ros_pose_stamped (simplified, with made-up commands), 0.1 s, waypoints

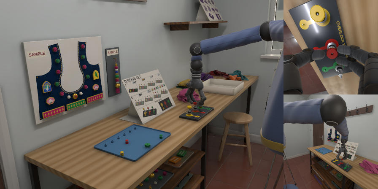R 725 -550 66, 0 0 -100, 94 -35 0, 27, tips 0 -26 158, 15 24 160, -15 24 160. Camera 3 915 581, 61 -75 -26, -78 -62 -4
pose: {position: {x: 0.7249, y: -0.5498, z: 0.0665}, orientation: {x: -0.822, y: -0.570, z: 0.001, w: 0.002}}
gripper: {position: 0.0271}
thumb: {thumb_x: 0.0000, thumb_y: -0.0256, thumb_z: 0.1582}
index: {index_x: 0.0152, index_y: 0.0242, index_z: 0.1602}
middle: {middle_x: -0.0152, middle_y: 0.0239, middle_z: 0.1602}

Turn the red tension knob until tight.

pose: {position: {x: 0.7247, y: -0.5515, z: 0.0669}, orientation: {x: -0.622, y: -0.783, z: 0.000, w: 0.000}}
gripper: {position: 0.0262}
thumb: {thumb_x: 0.0000, thumb_y: -0.0246, thumb_z: 0.1582}
index: {index_x: 0.0152, index_y: 0.0235, index_z: 0.1601}
middle: {middle_x: -0.0152, middle_y: 0.0237, middle_z: 0.1601}
